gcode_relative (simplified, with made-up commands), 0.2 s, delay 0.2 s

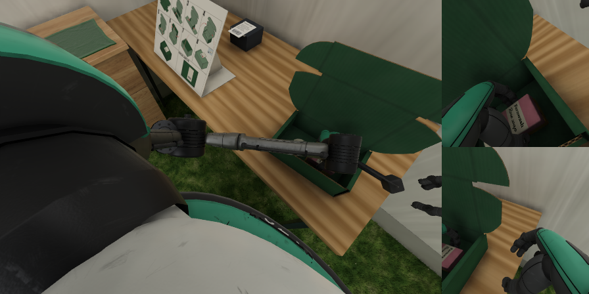R 405 -278 901, 7 49 -87, 99 -11 1, 45, tips 15 17 124, 24 77 125, 6 77 125, -10 40 66, -21 39 60. L 424 -85 820, 0 0 -100, -99 12 0, 50, tips 15 -12 124, 24 -78 125, 7 -77 125, -10 -42 56, -22 -42 51. Base. Head 35 59. Camera 93 39 1309, 34 30 -89, 57 -82 -5

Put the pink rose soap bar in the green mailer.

T1 G91 G1 X0.0 Y0.0 Z0.0 A0.0 B0.0 C0.0 S44.9
T2 G91 G1 X0.3 Y-0.3 Z-0.8 A0.0 B0.0 C0.0 S35.2
